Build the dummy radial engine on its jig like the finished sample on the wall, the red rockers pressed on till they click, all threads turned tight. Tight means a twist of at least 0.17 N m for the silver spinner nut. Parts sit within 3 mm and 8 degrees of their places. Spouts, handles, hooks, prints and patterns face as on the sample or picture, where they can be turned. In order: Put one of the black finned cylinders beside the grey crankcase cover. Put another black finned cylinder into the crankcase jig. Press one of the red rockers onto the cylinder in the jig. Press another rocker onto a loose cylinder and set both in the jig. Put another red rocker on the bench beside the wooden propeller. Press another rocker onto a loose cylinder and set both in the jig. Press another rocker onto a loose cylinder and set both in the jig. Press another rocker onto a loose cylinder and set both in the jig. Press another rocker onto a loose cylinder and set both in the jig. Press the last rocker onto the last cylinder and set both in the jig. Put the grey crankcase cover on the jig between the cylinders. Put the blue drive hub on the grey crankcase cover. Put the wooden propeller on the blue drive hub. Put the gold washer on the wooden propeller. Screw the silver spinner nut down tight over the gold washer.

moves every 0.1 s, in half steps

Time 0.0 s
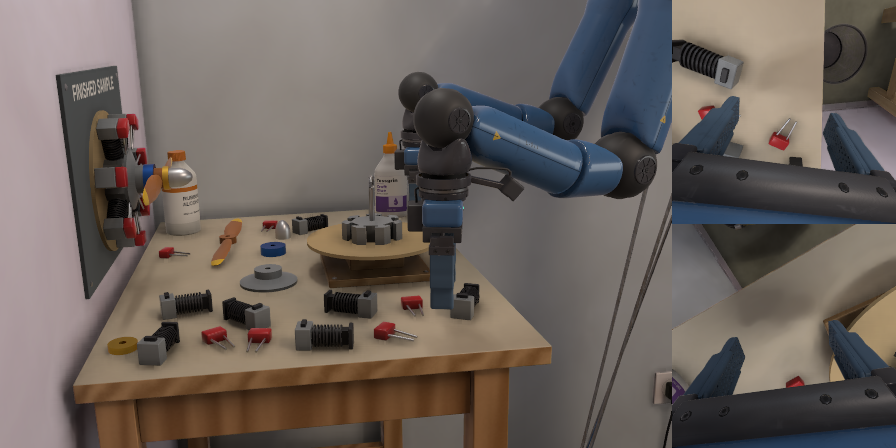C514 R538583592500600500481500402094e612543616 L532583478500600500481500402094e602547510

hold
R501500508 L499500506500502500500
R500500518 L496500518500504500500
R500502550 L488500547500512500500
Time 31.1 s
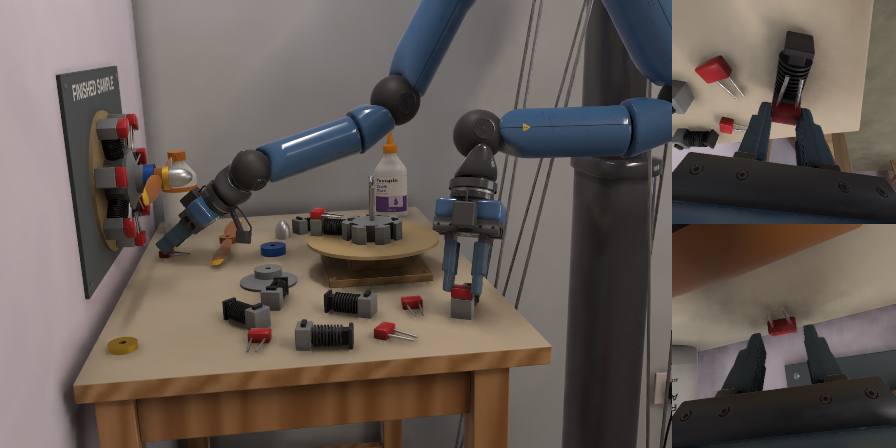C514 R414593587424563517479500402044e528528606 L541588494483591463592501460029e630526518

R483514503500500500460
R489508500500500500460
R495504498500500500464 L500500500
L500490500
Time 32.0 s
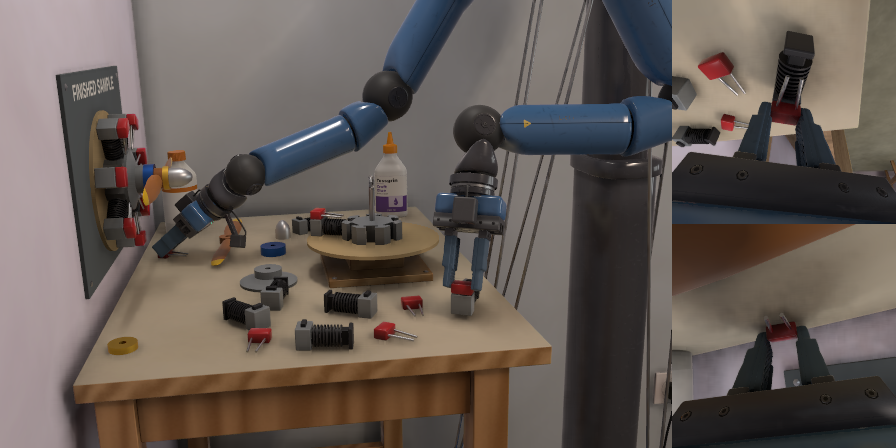C514 R411594587424563517479500402029e524526605 L541587494483591463592501460029e631526518

hold
R507498494500496500500 L493492506
R515492481500486500500 L484478515500502500500
R535478452500468500500 L468454536500510500500
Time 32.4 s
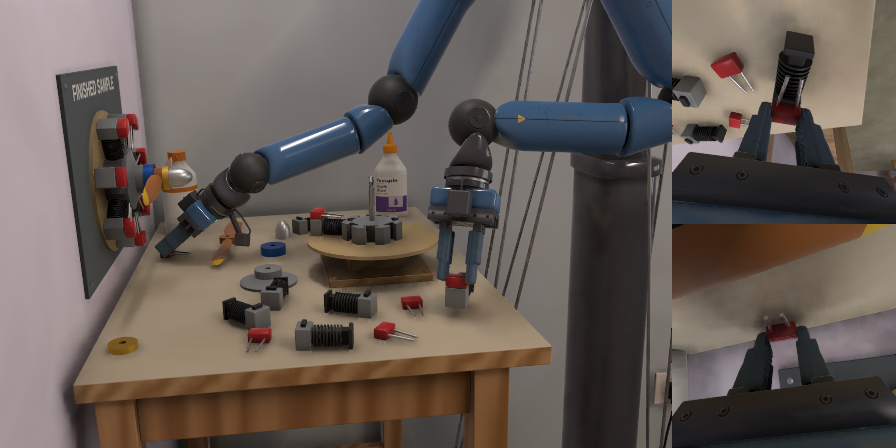C514 R414593584423563510487500401029e527528606 L539583496483591463591501459029e629527516

R558468425500450500500 L450434557500516500500
R572472414500436500500 L439432567500520500500
R575480413500430500500 L434440569501524498500
R569492421499436502500 L426452572501528498500
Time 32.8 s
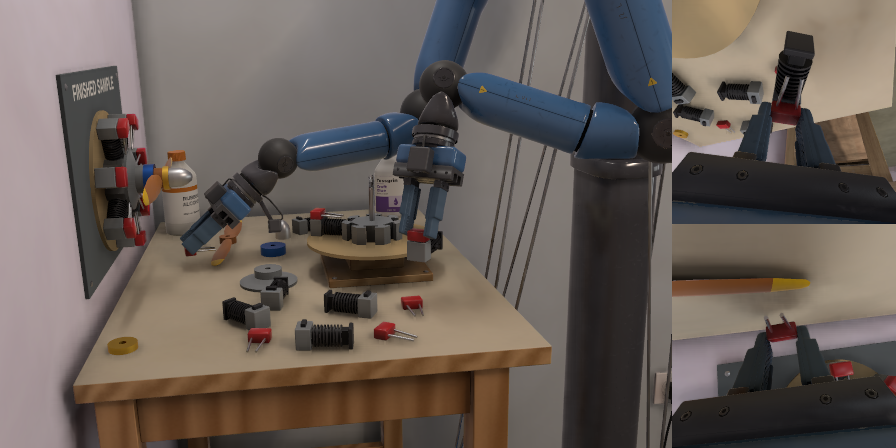C514 R430588566427563475533501406029e543536612 L525569511477591467583501444029e615534506

R554508434497444501500 L419464577500530500500
R531516455498460499500 L415474580500532500500
R511516476500480500500 L416476578501534498500
R500510489 L419478577500532500500
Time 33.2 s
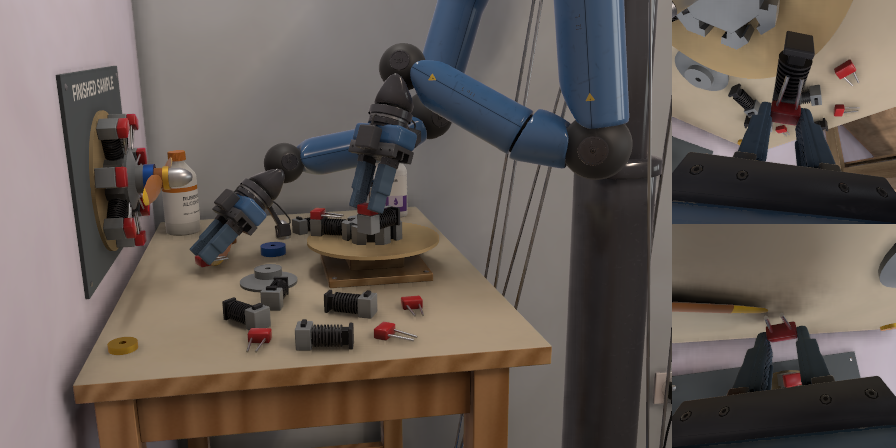C514 R435591557435563458554500416029e546537613 L507563528470592473567500426029e593540511

R500502496500498500500 L420484576502532501500
L429498564502528501500
L440516545500520500500
L460522526500512500500
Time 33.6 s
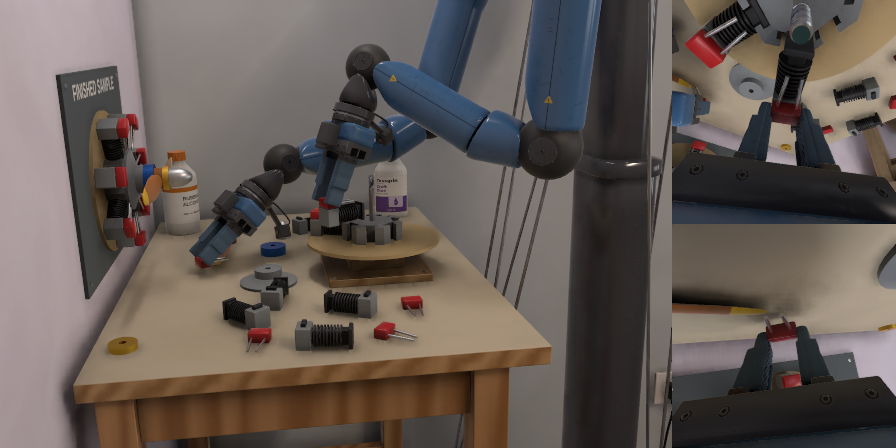C514 R435591557435563457555500416029e545536613 L492564541466592479552499415029e578540518

L479516508502506501500
L494510499
hold
hold
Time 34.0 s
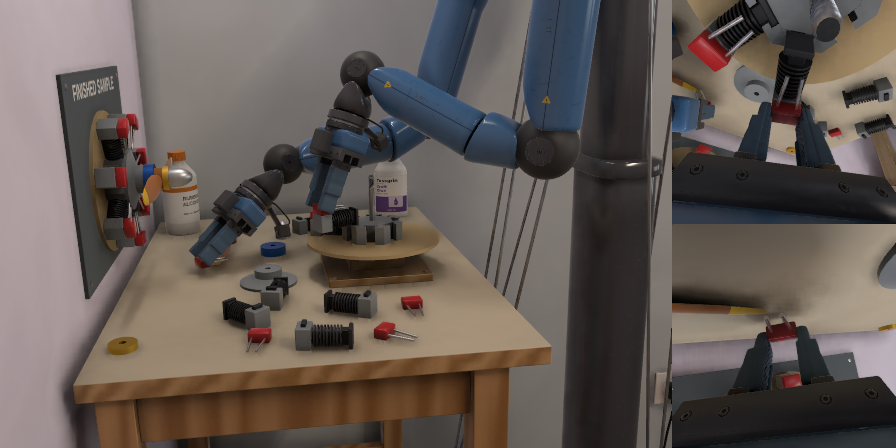C514 R435591557435563458555500416029e545536613 L490566541465592480551500414029e577540519

hold
hold
hold
R500500500
R500500500
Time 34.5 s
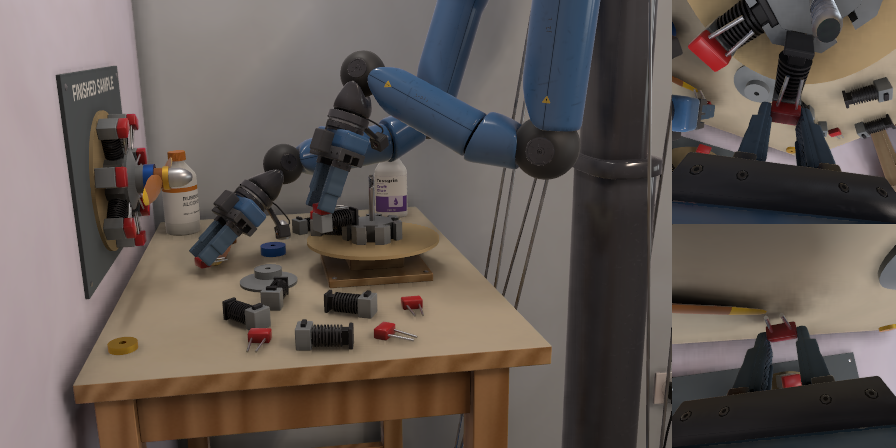C514 R435591557435563458555500416029e545536613 L490566541465592480551500414029e577540519

R500500500
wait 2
R498502499 L498502499
R498504499498500499500 L499504497
R500510500 L501510498
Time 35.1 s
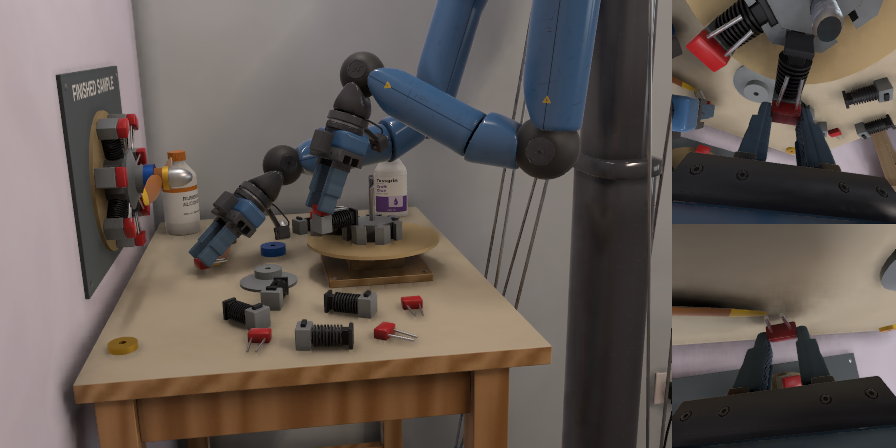C514 R435591557435563457555500416029e545536613 L490567541465592480551500414029e577540519

R500514500 L500518500499498502500
R500512500 L500522500
R500508500500500500511 L500522500500500500500
L502520501
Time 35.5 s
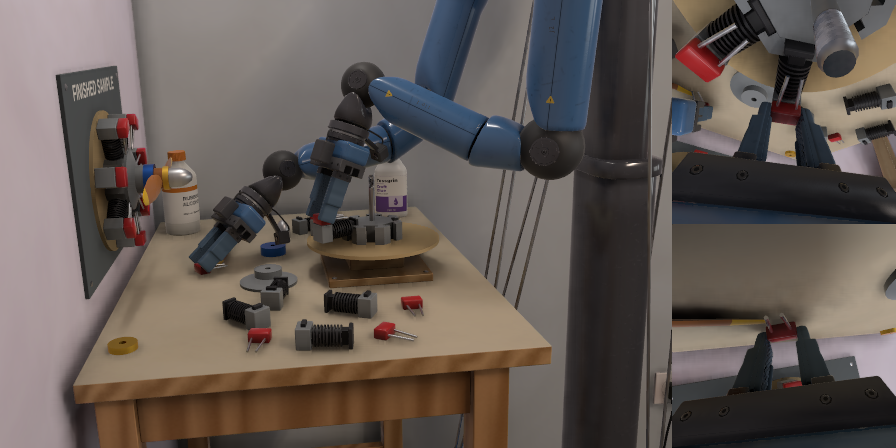C514 R435594557435563457555499416029e544536612 L490571541465591479551500414029e579541518

L502516501500500500512
L500508500
hold
hold
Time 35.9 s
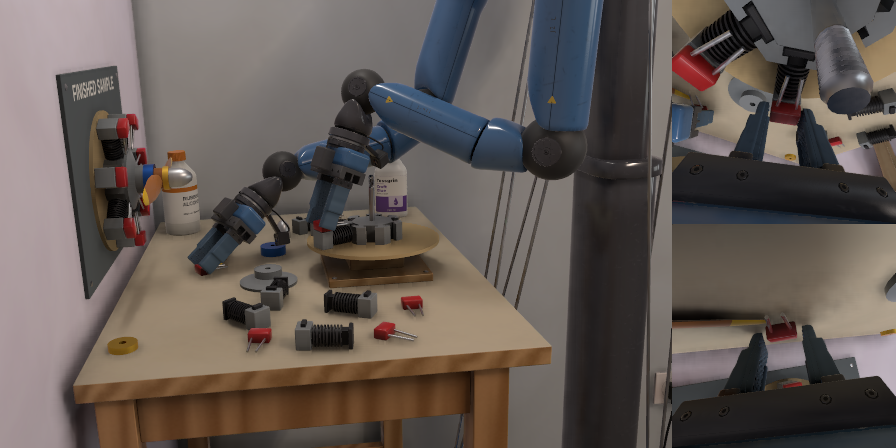C514 R435594557435563457555499416040e544536612 L490574541465591479551500414041e579541518

hold
hold
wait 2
R502498501503500497504 L504492502
R502496501507500490500 L508484501500500500503
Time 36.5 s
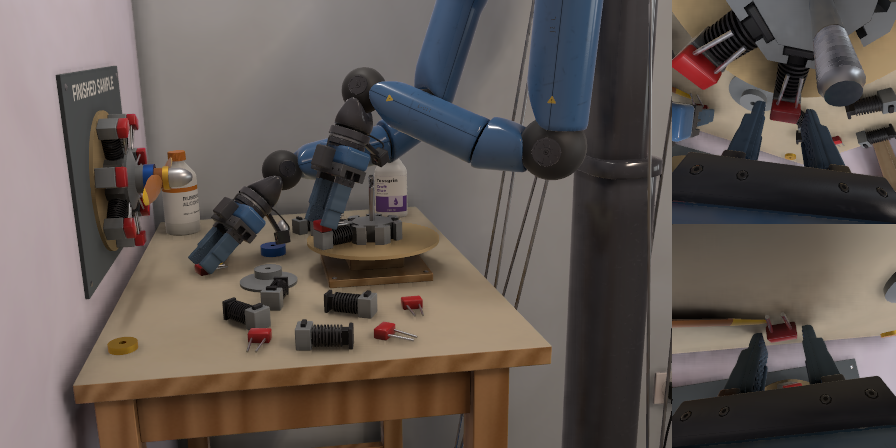C514 R435594557436565458555500416040e544536612 L491572541465591479551500414041e579541518

R504492500515500476500 L516472498500494500500
R507488503525500465500 L527466493501484498500
R506484505527502460500 L544480471504466495500
R508484506527502460500 L557502447506448492500
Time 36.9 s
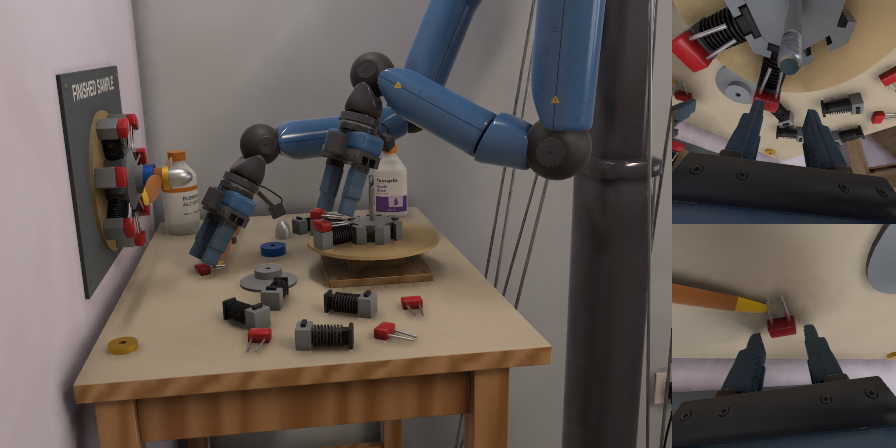C514 R436591558456585471554500416044e536533608 L498568537471593475567501426044e581541517

R507488503519502472500 L567524429509432491500
R505492502511502485500 L573538421510424492500
R504496502505500494500 L575552417512422492500
L574564419513422495500
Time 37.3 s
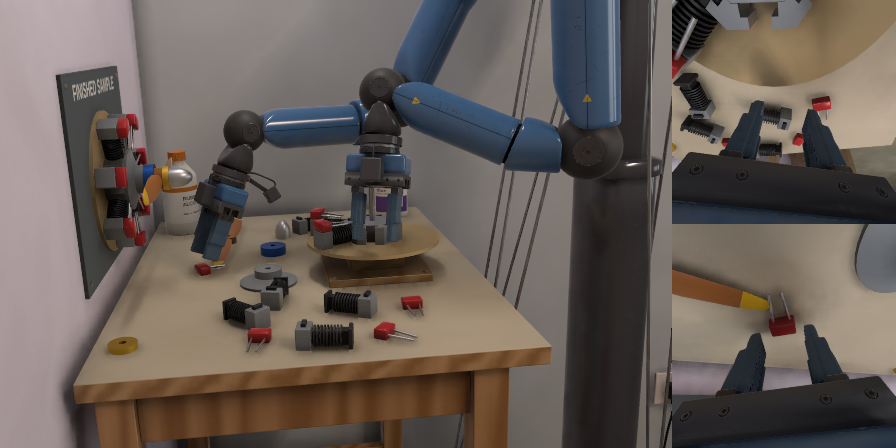C514 R437590558465591478554501416044e530529605 L514577519493596474597500474044e591540513

L567572425512430499500
L555570437509442500500
L536548459507462499500
L516526479503480499500
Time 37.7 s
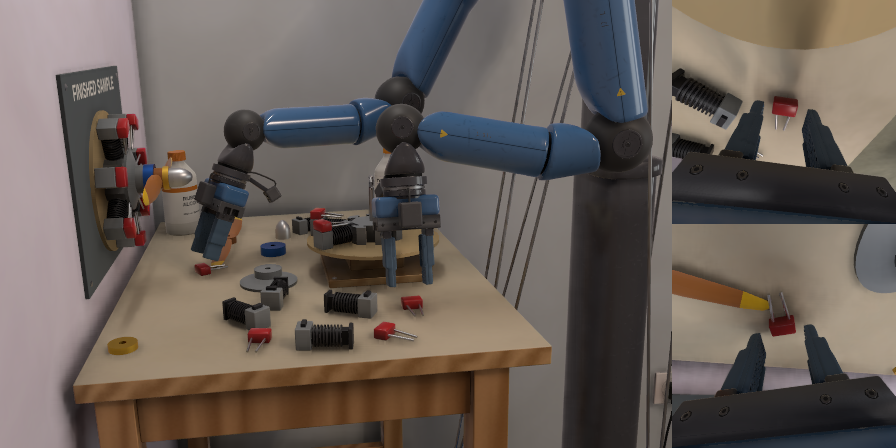C514 R437590559465591478554501416044e530529605 L524589508502598479600500510044e602538515

L504510491
L501502498
hold
hold
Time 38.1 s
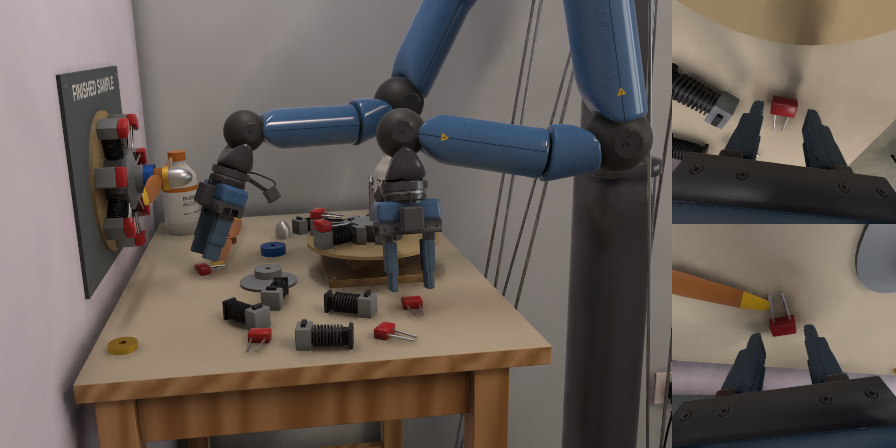C514 R437590559465591478554501416044e530529605 L524591507503598479599500513044e602538515

R499506497501502498500 L501504498
R497514497499502497500 L499512497499502502500
R493520497498502499500 L500518496
R491522496500502500460 L501522494502502501460
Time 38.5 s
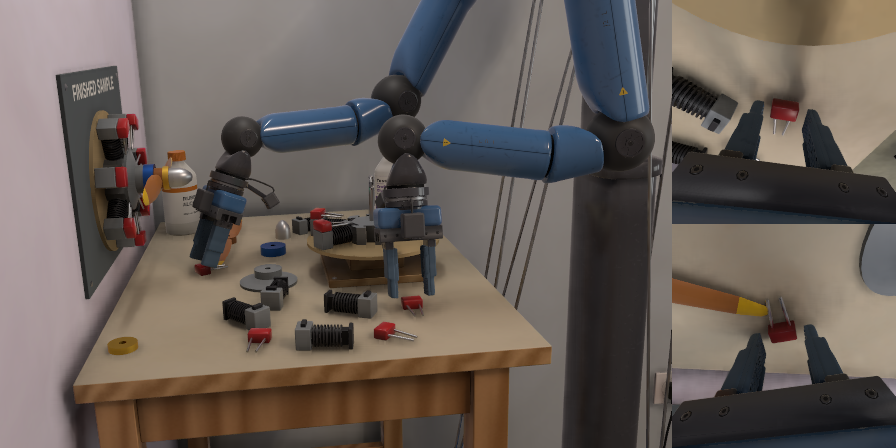C514 R436594558466591479552500415044e528528604 L524594506502598479599500512044e603538516

R492518494500500500460 L502520496502502501460
R495514496500500500460 L501514498500500500460
R498506499500500500460 L501508498500500500464
L501504498500500500500
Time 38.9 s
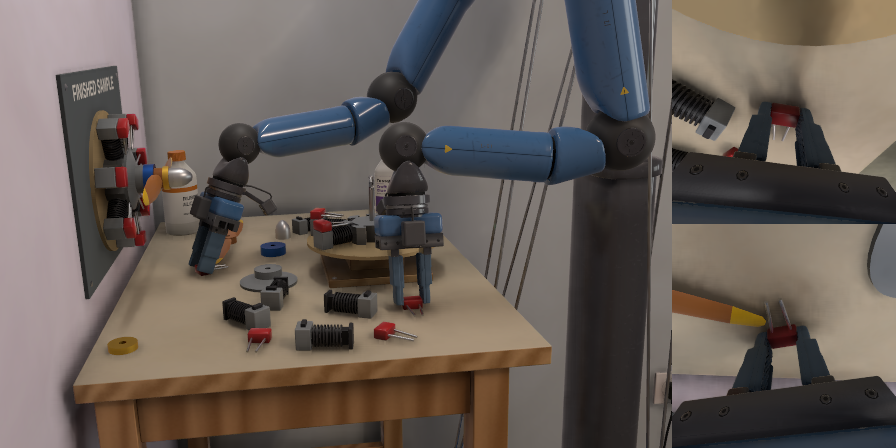C514 R435596557466591479552500415030e526527603 L525596506502598480599501511029e603538516

hold
hold
hold
hold
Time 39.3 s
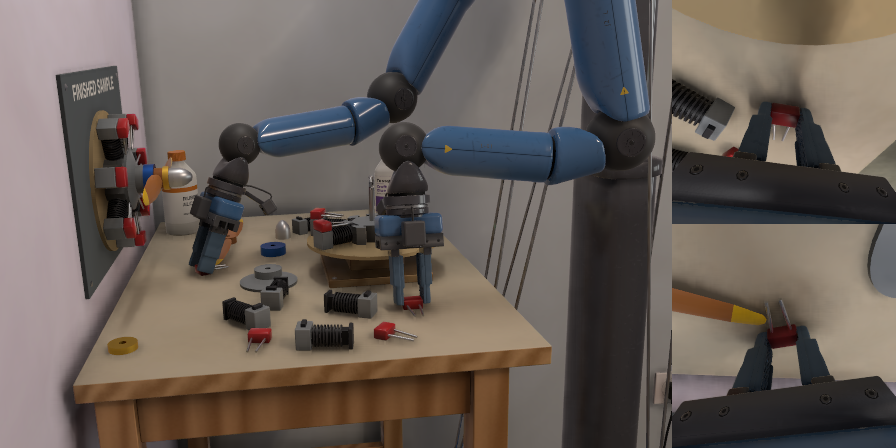C514 R435596557466591479552500415029e526527603 L525596506502598480599501511029e603538516

L495496496500506500500
L489486491500516500500
L472462481500538500500
L454442470500560500500
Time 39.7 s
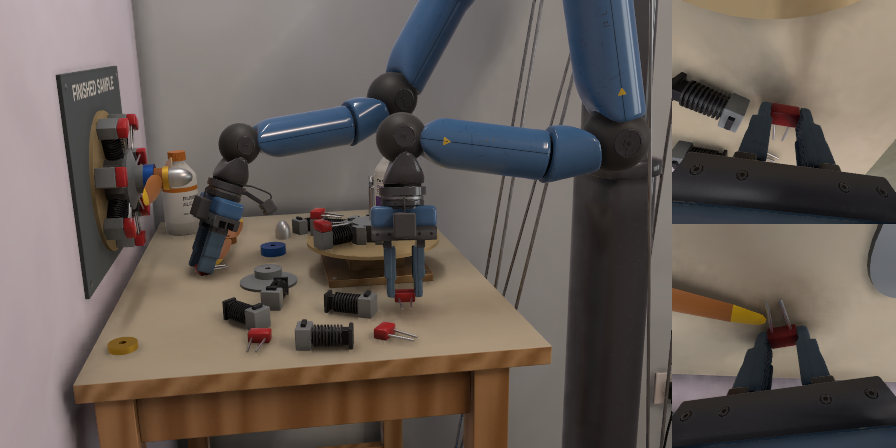C514 R435596557466591479552500415029e526527603 L520590503497598480600501490029e602538517

L440440462498576499500
L432452461498588499500
L427474463500594500500
L426490464500594500500
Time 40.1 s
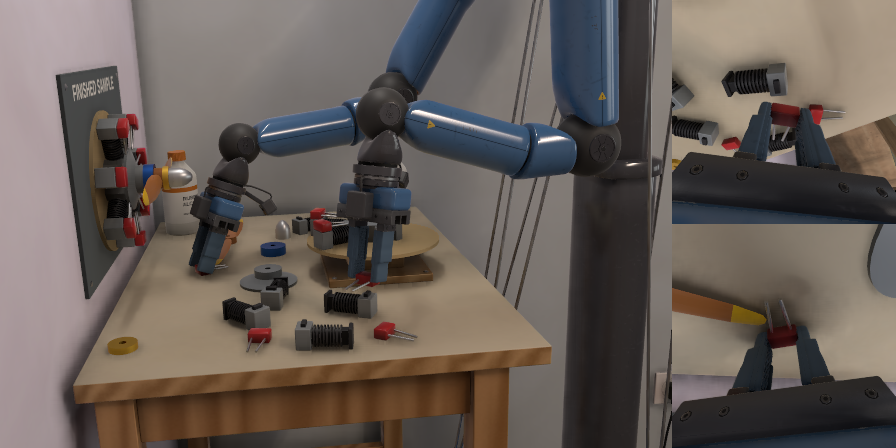C514 R435596557466591479552500415029e526527603 L505582494486598486572501431029e592540518

L424500470499594502500
L424502479499594502500
L423504485500592500500
L423506491498594499500
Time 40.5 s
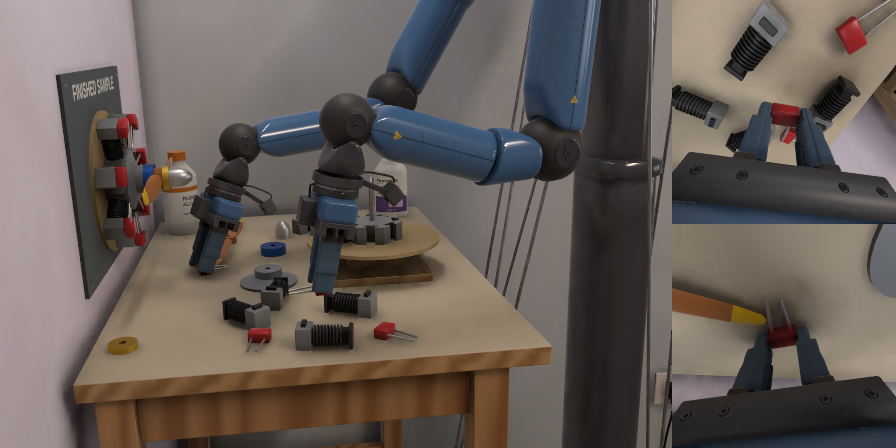C514 R435596557466591479552500415029e527527603 L490583490480598497519501402029e577540515

L421510499499594502500
L421510506500592500500
L426510508500584500500
L438510511499570502500
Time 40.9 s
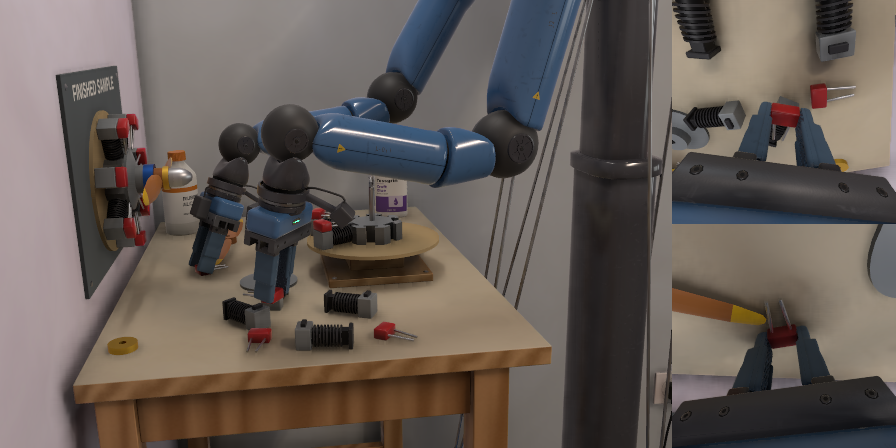C514 R435596557466591479552500415029e527527603 L471585491484598511446501416029e559537509

L459508508499546502500
R500502500 L480504506500524500500
L494500504500510500500
hold
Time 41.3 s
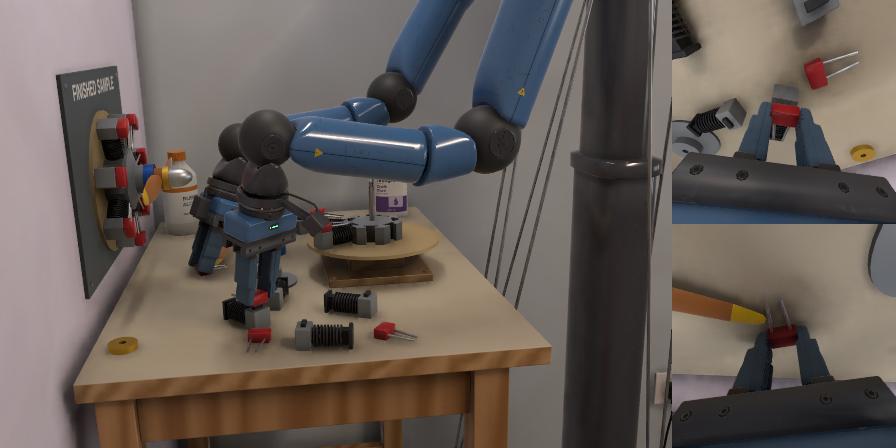C514 R435596557466591479552500415029e526527603 L467586492485598514433501426029e552535507

L500500500
hold
hold
L500502500
L500504500
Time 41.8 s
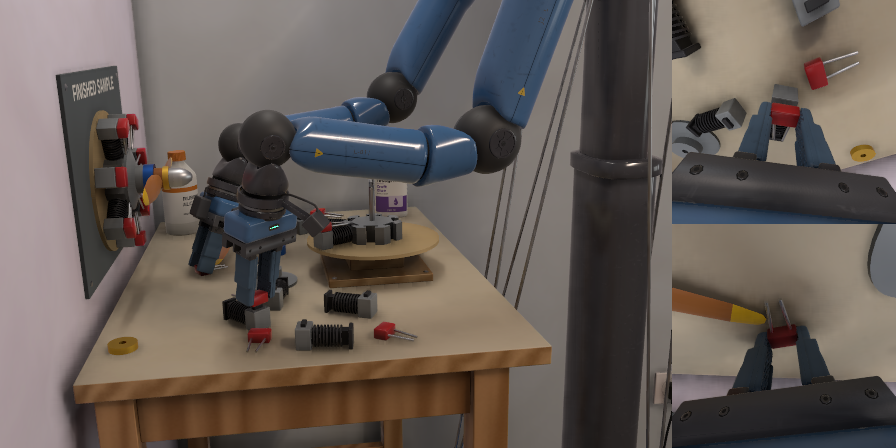C514 R435596557466591479552500415029e526527603 L467587492485598514433501426029e552535507

L500508500
L500512500
L500516500
L500516500
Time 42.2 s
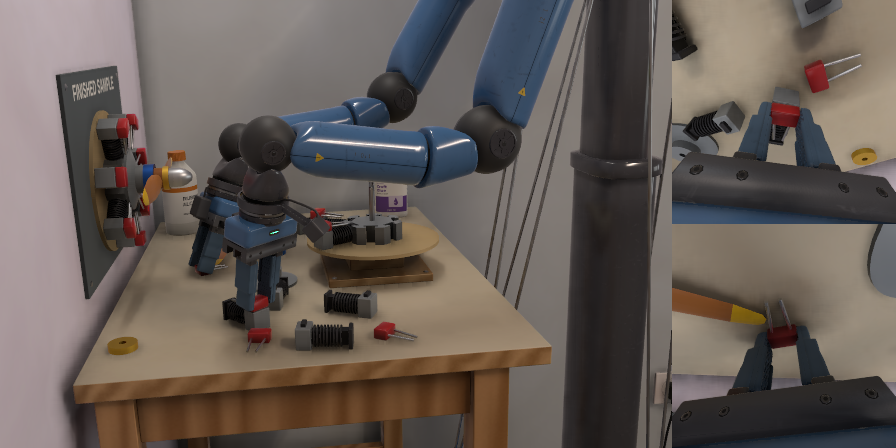C514 R435596557466591479552500415029e526527603 L467588492485598514433500426029e552535507

hold
L502512501
L502502501
L502490501
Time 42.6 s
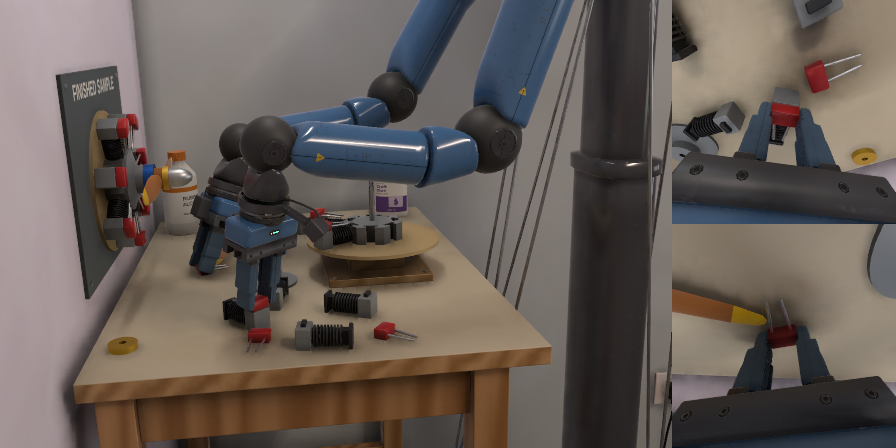C514 R435596557466591479552500415029e526527603 L467588492485598514433500426029e552535507

L499488502
hold
L500496500
hold
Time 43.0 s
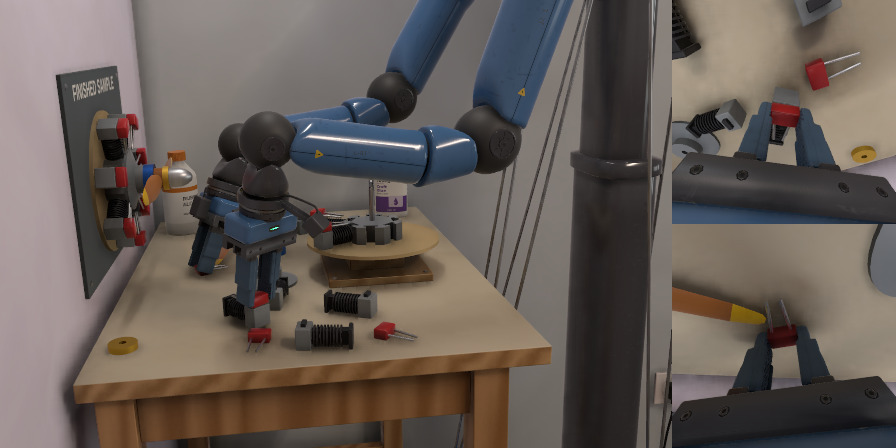C514 R435596557466591479552500415029e526527603 L467587492485598514433501426029e552535507

hold
hold
R507492494 L504490500
R521480483 L514474504
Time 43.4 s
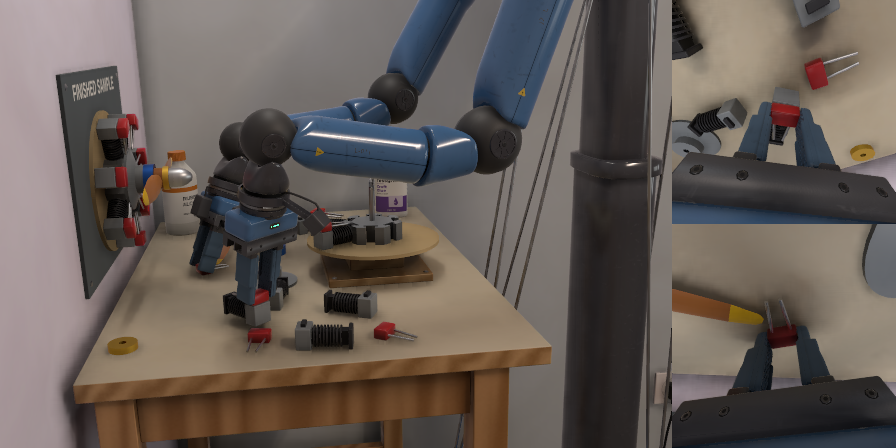C514 R436595556466592479552500415029e527527603 L468585492485598514433500426029e552535507

R545458459500496500500 L543450513
R568442437500490500500 L573432524
R578448415500472500500 L597434537
R580464400500450500500 L610448552
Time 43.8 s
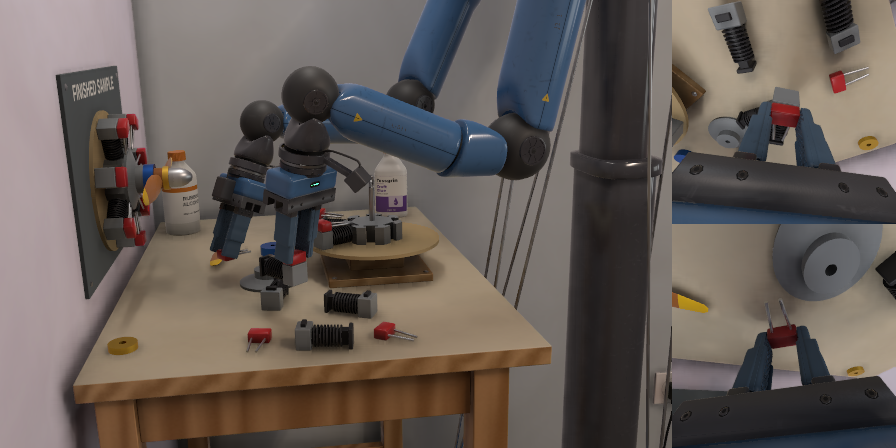C514 R448585544468592475561500421029e535530601 L481573497485598514433500426029e564539511

R577480392500432500500 L611464561502502501500
R574492391498424499500 L605476565
R566504394498426499500 L599478571501502498500
R557510403498434499500 L597478577501504498500
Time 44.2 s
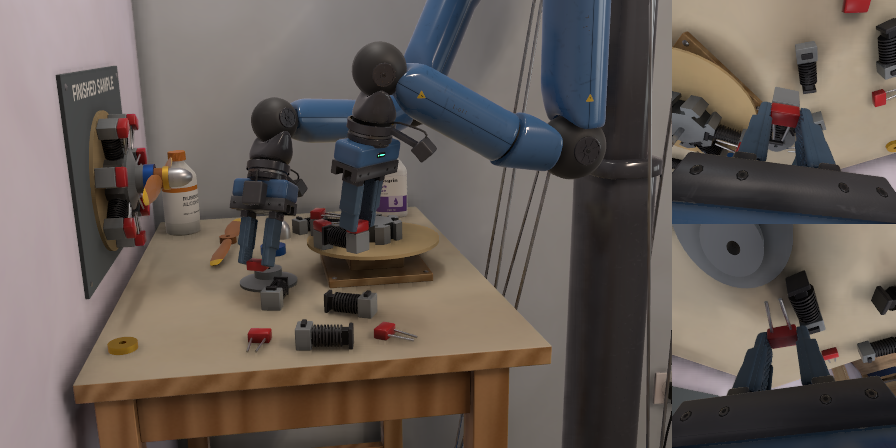C514 R466583517487592462595500469029e535528594 L507566513484598514432499427029e586540517

R539514432500454500500 L595478580
R522514462500476500500 L594482584
R509508484 L582496585503502499500
R501502498500498500500 L567512581
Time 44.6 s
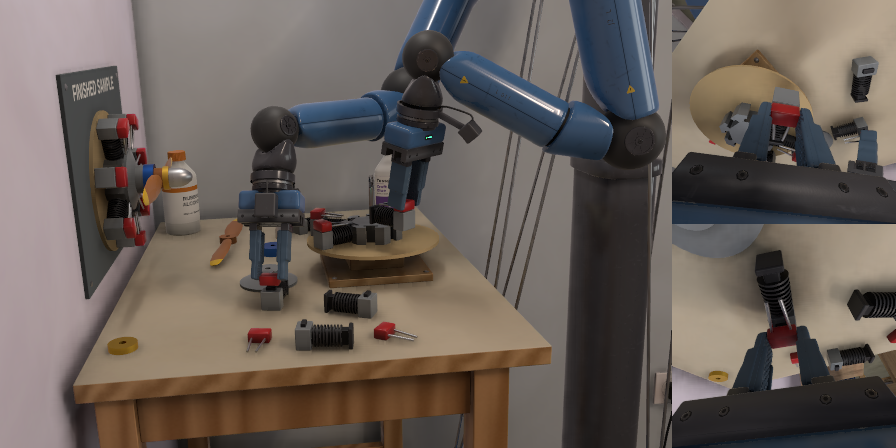C514 R471586510494592460599500485029e532524588 L526564531485598514431500427029e606537514

L542516557
R497500501 L521516531
L507510514
hold
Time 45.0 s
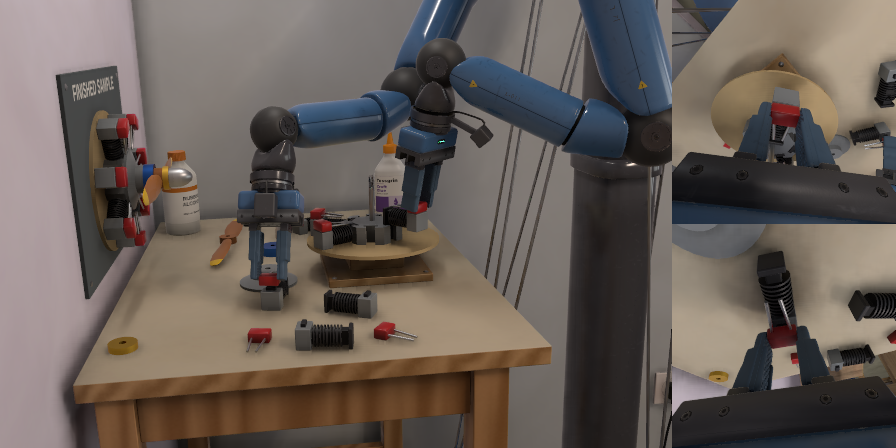C514 R471586510494592460599500485029e532524588 L530566537485598515431500428029e612535508

hold
hold
hold
hold
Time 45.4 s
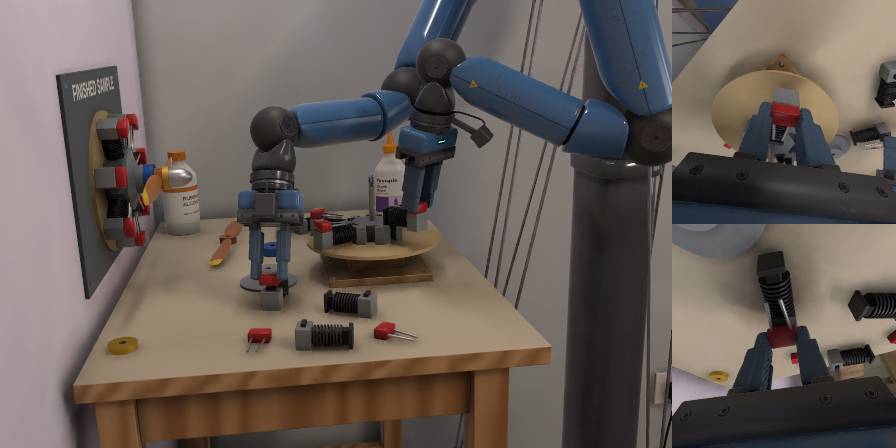C514 R471586510494592460599500485029e532524588 L530566537485598515431500428029e612535508

L500500500
R501500498498502499500 L501502498498502499500
R503500497 L502506496
R503502499500502500500 L503512499
R502504501 L502518501
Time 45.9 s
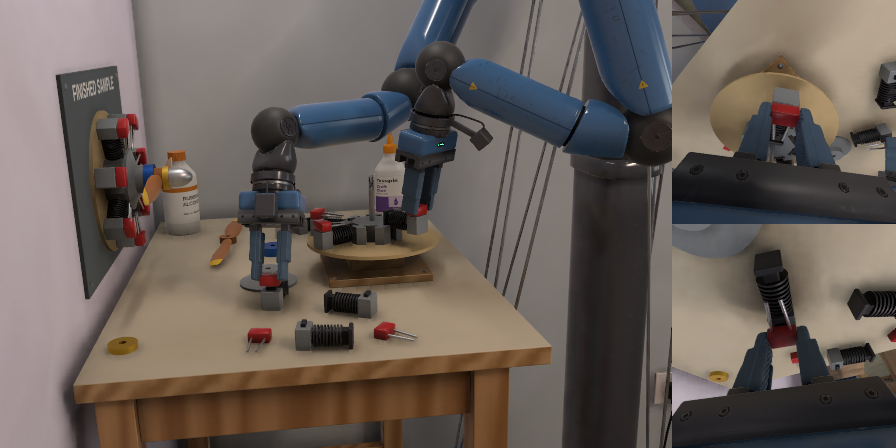C514 R471586510494591460599500484029e532524588 L530568537485598514430500428029e612535508

R502508501 L502522501
R502514501 L500524500
R500518500 L500520500
R500520500 L500514500500500500511
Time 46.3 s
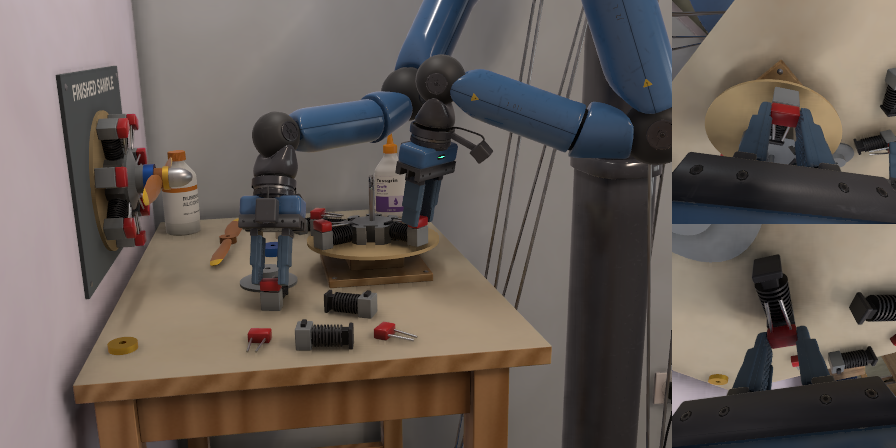C514 R471588509494591460599500484029e532524588 L530573537485598514430500428029e613534507

L500508500
hold
L498502499501502498500
L496500498
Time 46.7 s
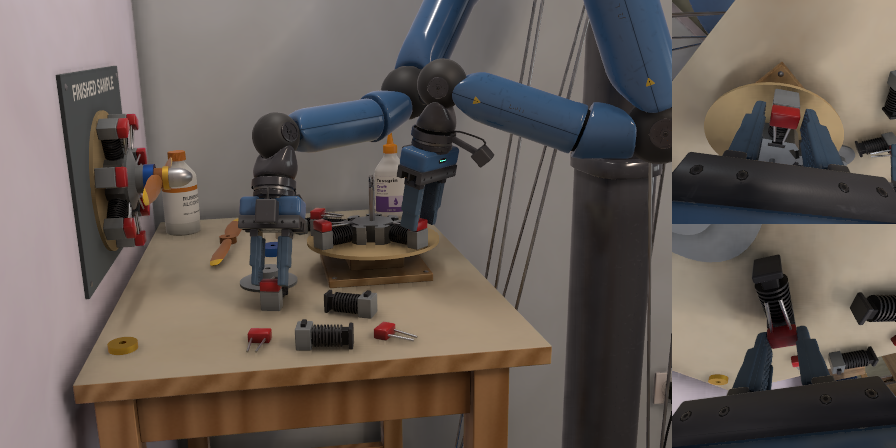C514 R471588509493591460599500484029e532524587 L531574537485598514430500428040e614534507

R502504501
R502490501
R500486500
hold
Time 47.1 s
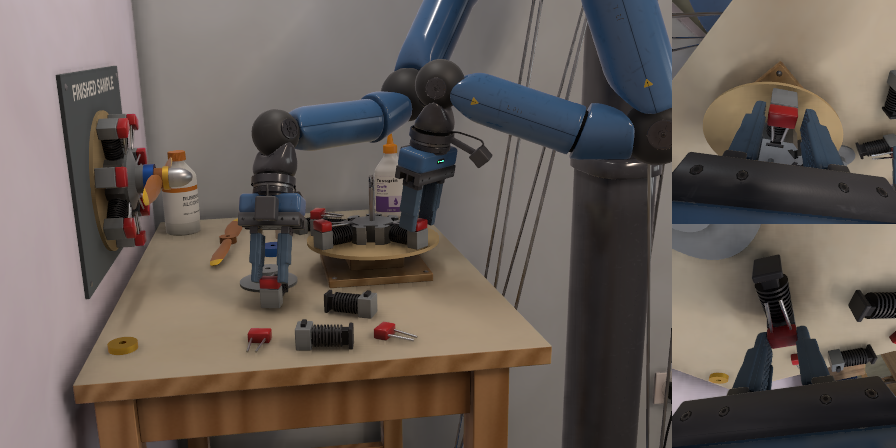C514 R471587509494591460599500484029e532524588 L530574537486598515430500429040e614534507

hold
hold
hold
hold
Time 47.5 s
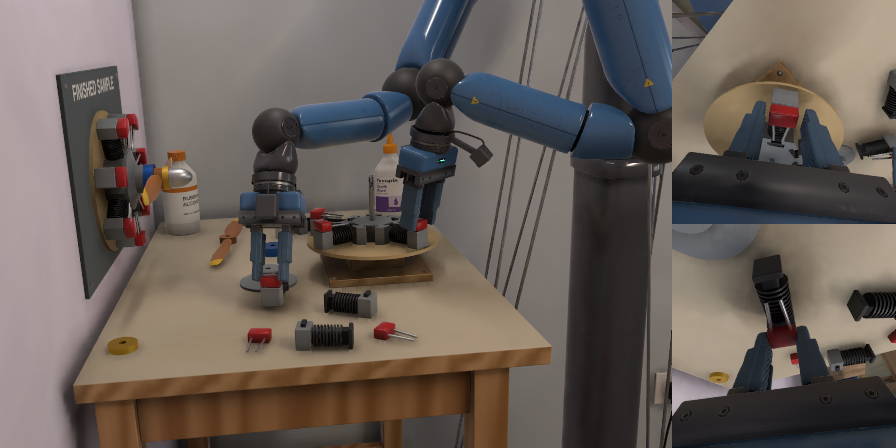C514 R471586510494591460599500484029e532524588 L530574537486598514430500429040e614534507

R508494497 L500492496500500500504
R521484496 L500482489
R549466494 L498472466500496500500
R575444494 L495470438500492500500
